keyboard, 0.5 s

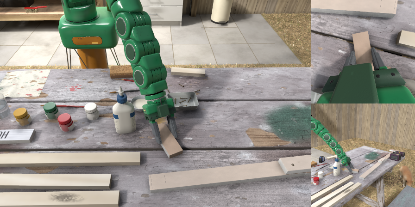R 32 616 513, 25 81 -52, -91 1 -42, 48. Camera 638, 0 67 74, 100 1 0

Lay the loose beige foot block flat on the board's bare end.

> r10 s4 e1 x10
